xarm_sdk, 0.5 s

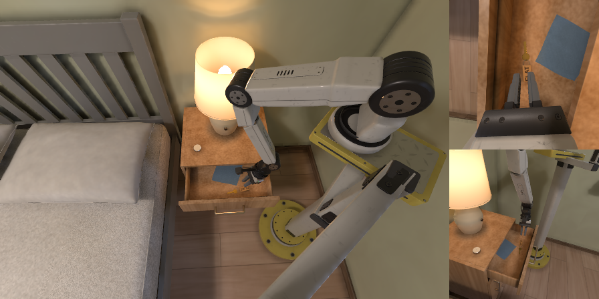R 303 127 567, 27 41 -87, 86 -52 2, 12. Camera 155 431 1429, 33 -37 -87, -74 -67 0
arm.set_servo_cartesian([302.5, 126.6, 567.2, 178.6, -29.1, 59.5])
arm.set_gripper_position(147)

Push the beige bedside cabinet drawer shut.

arm.set_servo_cartesian([298.3, 218.4, 598.2, 172.9, -24.6, 68.5])
arm.set_gripper_position(0)
